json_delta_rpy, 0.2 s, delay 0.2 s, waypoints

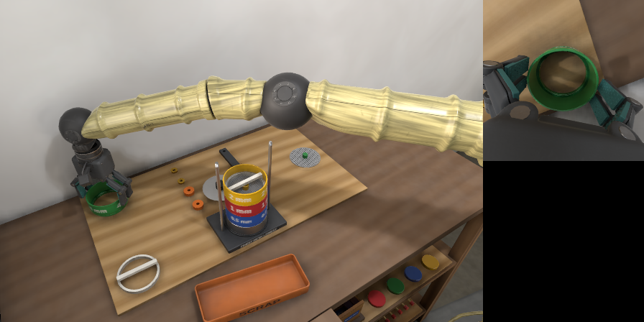R 1060 -255 41, 0 0 -100, 100 -6 0, 112. Base. Camera 552 348 748, 16 -74 -65, -98 -18 -3

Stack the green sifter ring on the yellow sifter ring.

{"arm": {"position": {"x": -0.3, "y": 1.0, "z": -3.5}, "rotation": {"roll": -0.2, "pitch": -0.3, "yaw": 0.0}}, "base": {"forward": -0.1, "left": 0.0, "turn_left": 0.0}}
